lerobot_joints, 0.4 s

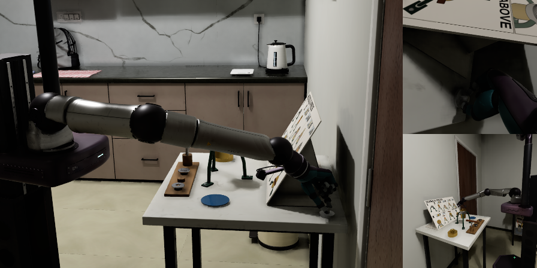R joints 6 89 64 43 -50 28 -73, 803 254 29, 54 -7 -84, 13 99 0, 9, tips 15 30 124, 15 64 125, 6 43 74, -10 40 66, -21 39 59. Torso joints 749. Base. Camera 1043 -1085 630, -41 87 -28, 91 42 -3
{"j1.pos": 5.7, "j2.pos": 88.8, "j3.pos": 64.2, "j4.pos": 43.1, "j5.pos": -49.9, "j6.pos": 27.6, "j7.pos": -73.3, "grip.pos": 9, "thumb_x.pos": 15.2, "thumb_y.pos": 29.9, "thumb_z.pos": 124.2, "index_x.pos": 15.4, "index_y.pos": 63.6, "index_z.pos": 125.3, "middle_x.pos": 6.3, "middle_y.pos": 43.3, "middle_z.pos": 74.3, "ring_x.pos": -9.9, "ring_y.pos": 40.3, "ring_z.pos": 65.8, "little_x.pos": -21.0, "little_y.pos": 38.7, "little_z.pos": 59.2, "t1.pos": 749.3, "forward.pos": 0.0, "left.pos": 0.0, "turn_left.pos": 0.0}

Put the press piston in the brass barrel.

{"j1.pos": 5.7, "j2.pos": 88.9, "j3.pos": 64.2, "j4.pos": 43.1, "j5.pos": -49.9, "j6.pos": 27.6, "j7.pos": -73.3, "grip.pos": 1, "thumb_x.pos": 15.3, "thumb_y.pos": 33.4, "thumb_z.pos": 124.0, "index_x.pos": 16.0, "index_y.pos": 57.4, "index_z.pos": 125.3, "middle_x.pos": 6.2, "middle_y.pos": 44.1, "middle_z.pos": 74.0, "ring_x.pos": -9.9, "ring_y.pos": 40.2, "ring_z.pos": 66.8, "little_x.pos": -21.2, "little_y.pos": 38.6, "little_z.pos": 59.4, "t1.pos": 749.3, "forward.pos": 0.1, "left.pos": 0.0, "turn_left.pos": 0.0}
